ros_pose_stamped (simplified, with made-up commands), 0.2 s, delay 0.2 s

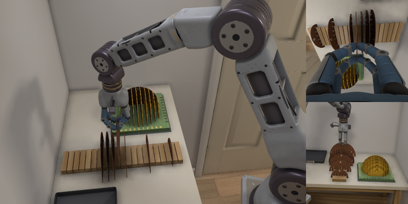R 844 -124 178, -1 0 -100, 95 31 -1, 0, tips 18 -6 146, 18 6 146, -18 6 146, -18 -7 146. Base. Camera 566 536 854, 17 -75 -64, -97 -23 0
pose: {position: {x: 0.8438, y: -0.1242, z: 0.1780}, orientation: {x: -0.587, y: -0.810, z: 0.002, w: 0.002}}
gripper: {position: 0.0000}
thumb: {thumb_x: 0.0184, thumb_y: -0.0063, thumb_z: 0.1458}
index: {index_x: 0.0184, index_y: 0.0064, index_z: 0.1458}
middle: {middle_x: -0.0184, middle_y: 0.0061, middle_z: 0.1455}
ring: {ring_x: -0.0184, ring_y: -0.0067, ring_z: 0.1457}
base: {forward: 0.0000, left: 0.0000, turn_left: 0.000}

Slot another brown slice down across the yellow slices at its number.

pose: {position: {x: 0.8494, y: -0.1656, z: 0.2225}, orientation: {x: -0.688, y: -0.726, z: 0.001, w: 0.002}}
thumb: {thumb_x: 0.0184, thumb_y: 0.0041, thumb_z: 0.1405}
index: {index_x: 0.0184, index_y: -0.0080, index_z: 0.1384}
middle: {middle_x: -0.0184, middle_y: -0.0082, middle_z: 0.1382}
ring: {ring_x: -0.0184, ring_y: 0.0071, ring_z: 0.1389}
base: {forward: 0.0001, left: 0.0000, turn_left: 0.000}
